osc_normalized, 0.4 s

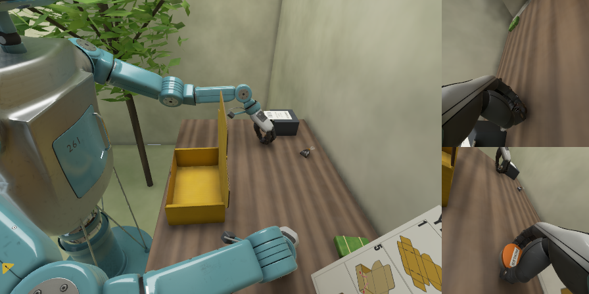R 653 -231 21, 0 0 -100, 70 71 0, 51, tips 15 13 124, 21 78 126, 4 79 126. L 714 277 18, 18 19 -97, -71 71 0, 12, tips 15 -33 124, 21 -60 125, 4 -59 125. Base. Camera 507 -490 562, 2 80 -60, 100 -2 1

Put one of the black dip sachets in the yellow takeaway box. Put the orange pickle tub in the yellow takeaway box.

[-0.066, -0.009, 0.227, 0.001, 0.000, -0.014, 0.28, -0.005, 0.007, 0.001, 0.000, -0.011, 0.000, 0.000, -0.009, 0.001, -0.068, 0.001, 0.220, 0.000, 0.002, -0.014, 1.00, 0.000, 0.000, 0.000, 0.000, 0.000, 0.000, 0.000, 0.000, 0.000, 0.000, 0.000, 0.000]
